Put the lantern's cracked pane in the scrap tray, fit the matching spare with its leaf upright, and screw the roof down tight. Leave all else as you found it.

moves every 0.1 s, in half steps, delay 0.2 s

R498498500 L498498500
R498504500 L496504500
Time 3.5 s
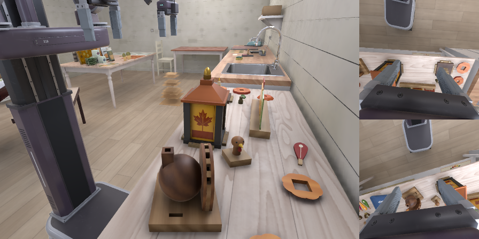C525 R447510402499600500542500591094e398401402 L488511493501600500543500590094e440403490

R498518498e500518500 L496518498e500518500
R496536498e500536500 L498534498e500536500
R496544498e500544500 L498544498e500544500
R498544500e502544500 L498544500e502544500
R498540500e498542500 L498538500e498542500
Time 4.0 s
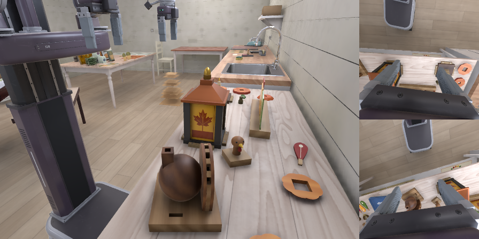C525 R446515402499600500542500591094e399405402 L488517493501600500543500590094e440407490

R498524500e492532501 L498524500e492532499
hold
hold
hold
hold
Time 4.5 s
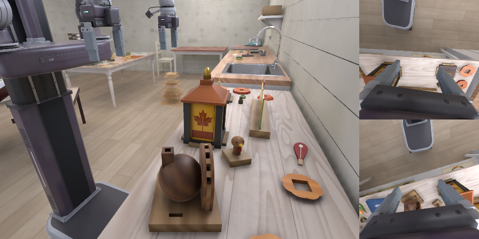C525 R447522402499600500542500591094e398415402 L488524493501600500543500590094e440416490

hold
B501501501
B507505505
B515512512
B524519520
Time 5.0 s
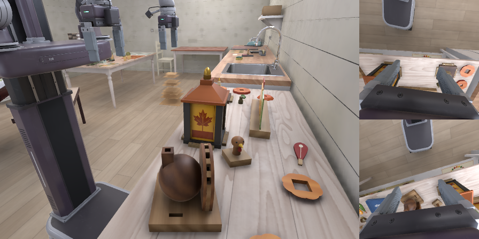C525 R447522403500600500542500591094e400414402 L488524494501600500542499591094e441416490

B532526526
B538532531
B543537536
B547540540
B550541542
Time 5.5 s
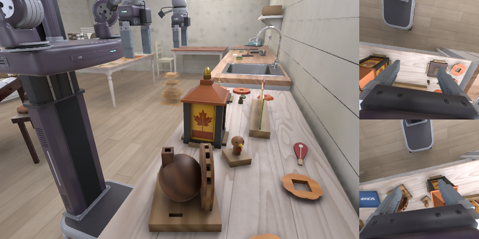C525 R475522417500600500532500595094e427414412 L506524512501600500533499595094e459416503

R498500500 B551543542
B550542542
B548541540
B544537537
B539533533
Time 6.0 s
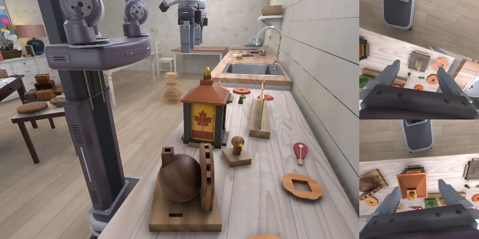C525 R513523444499600500517500599094e467414431 L529525543500600500517500598094e483416527

B532527527
B525521521
B517513514
B509506507
hold
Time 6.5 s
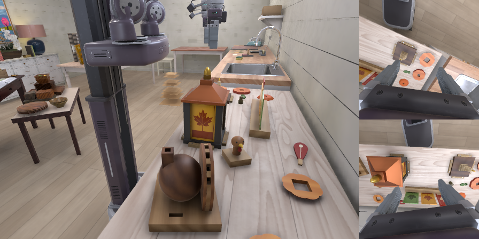C525 R533523463499600500508501600094e488414445 L540525563500600500508500600094e495416542

hold
hold
hold
hold
hold
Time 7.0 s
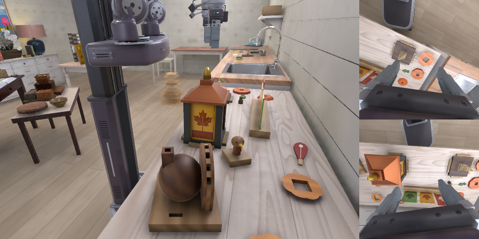C525 R533523463499600500507500600094e489414446 L539524563501600500508500600094e496416543

hold
hold
hold
R486498477500504500500 L504496478500508500500
R476500452500510500500 L510494453500518500500
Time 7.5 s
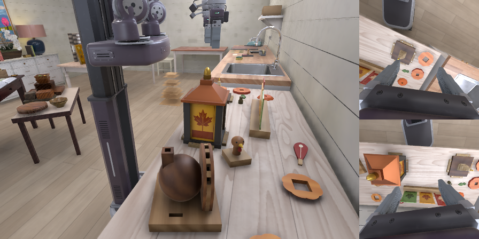C525 R534523463499600500507500600094e489414446 L540524563501600500508500600094e496416543

R464500425500516500500 L516490428500528500500
R452500406500520500500 L521488412500534500500
R447500398500522500500 L522488406500536498500
R447500398498524500500 L522488406500536498500
R449498398498524500500 L520490408500538498500
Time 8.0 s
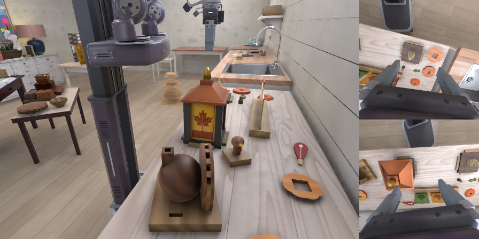C525 R524523444500600501522499597094e480411437 L545522544500600501533499594094e497415535

R449498398496522500500 L516492408500538500500
R447500398496522502500 L515492410498538500500
R447500398496522502500 L515494410498538500500
R449498398496522500500 L511496413498538500500
R447500398496522500500 L509496413498538498497
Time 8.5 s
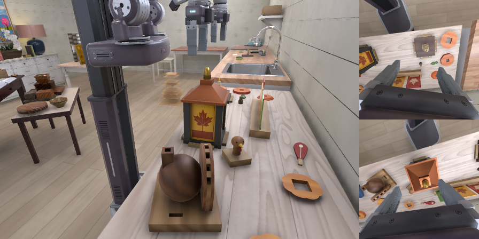C525 R512523419500600501541499591094e472410431 L549520522501600502561498579094e498415527

R447500398498522502500 L507496415498538498500
R447498398498522502500 L505496415500538500497
R449498398496524502500 L503498417500538500500
R447498398496524502500 L499500418498538500500
R447498398496522502500 L497502422498536500500
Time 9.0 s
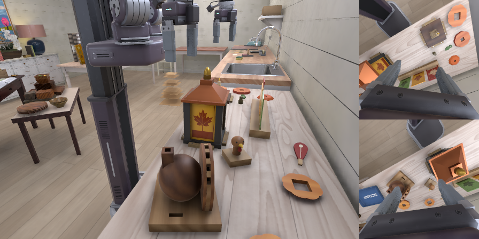C525 R498523389500600501561499580094e470410422 L552520496502600502587497550089e502418515

R447498398496522502500 L495502422498536500497
R449498400496522502500 L492504424498538500500
R452498406498522502500 L490504427498538500500
R460498427498516502500 L488506427498538500500
R472498448496512502500 L484508429498538502496
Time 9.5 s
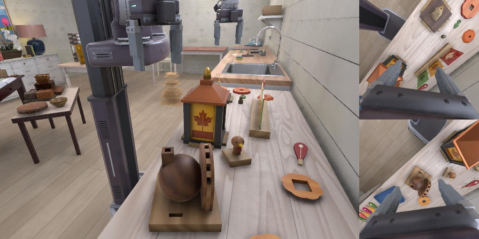C525 R486523364500600501574499567094e470413410 L551521477502600502598498521086e503421507

R486496473 L480508433498538502500
R493496493498502500500 L478508434498538500497
L477510436498538500500
L475512436498538500500
L471514436498536500500
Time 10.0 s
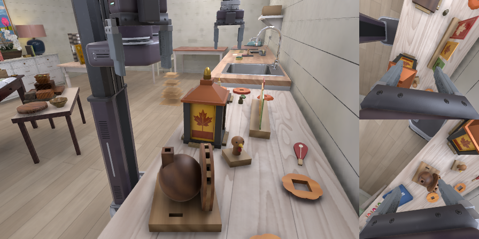C525 R481523355500600500579500561094e468415403 L545524455501600501598499481079e504426494

L467514439498536500494
L463516441498538500500
L461516441498538502497
L459518443498538502500
L455520446498538500497
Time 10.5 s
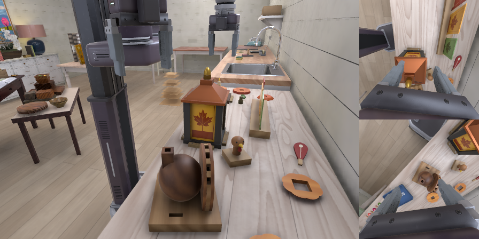C525 R481523355499600500579500561094e469415403 L536528438501600501586500448070e501432484

L454520450498536500500
L454520454498534500500
L461516463498528502500
L470510476498518502500
L485506489498510500500
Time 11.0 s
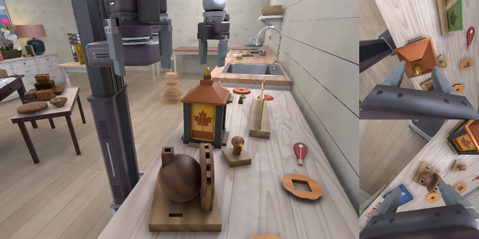C525 R481523355499600500579500561094e469415403 L524534424500600501565500424067e497437475

L496500498498504500497
L500498502500500500500
hold
hold
hold
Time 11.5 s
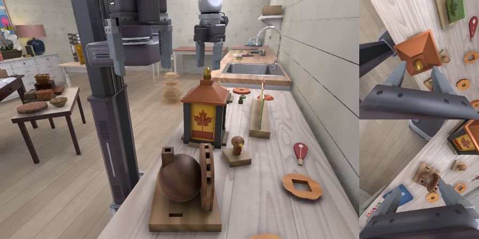C525 R481523355499600500579500561094e469415403 L523534422500600500561500421064e496438474

hold
L498498504
R500496504 L499496506
hold
L498498504
R498498504
hold
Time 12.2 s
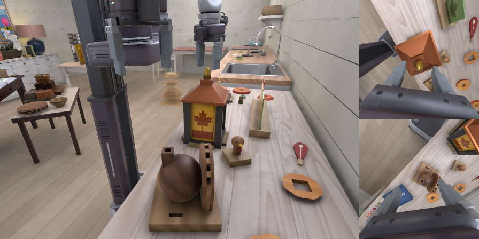C525 R481523355499600500579500561094e469415403 L523534423500600500561500421064e496438474

L498502500500500500489
L498516500
L498530500500500500489
L498536498
L498532500498506500495
L498518500498542500500
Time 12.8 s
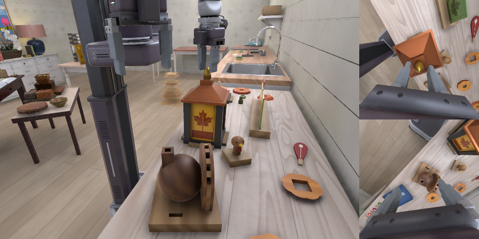C525 R481523355500600500579500561094e468415403 L522538423500600500561500421043e497440473

L498506502500580500500
L498500502500598500500
L498498502498600500500
L498498502498600500500
L500498504500600500500
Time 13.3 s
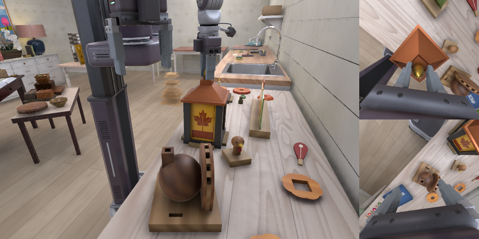C525 R481523355500600500579500561094e468415403 L522543422500600500507500400038e497442471

L500498502500600500500
L498498502500594502500
L498498502500558502500
L500498502498520500500
hold
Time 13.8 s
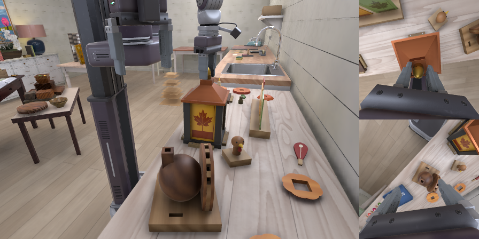C525 R481523355500600500579500561094e468415403 L522542422500600500431500428038e497443471

L498498502500500500462
hold
hold
hold
L498498502500492500500
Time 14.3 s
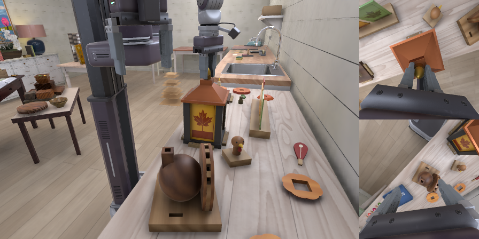C525 R481523355499600500579500561094e469415403 L522542422500600500424500435026e497442471

L498498502500454500500
L498498502500412498500
L498498500500394498500
L498498500500390498500
L498498500500388498500
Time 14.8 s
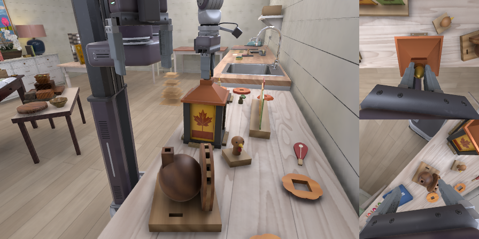C525 R481523355499600500579500561094e468415403 L522542422500600500469500405026e497442472

L498498500502388500500
L498498500500390500500
L498498500500390500500
L498498500500388500500
L498498500502388500500
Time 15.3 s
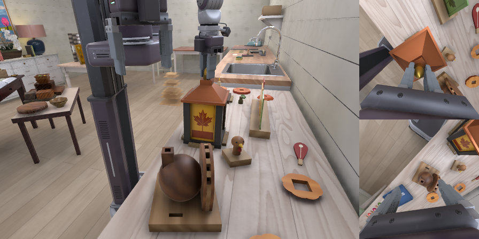C525 R481523355499600500579500561094e468415403 L522542423500600500566500425026e497442472

L498498500502390500500
L498498498500390498500
L498498498500390498500
L498498498500390498500
L498498498500390498500
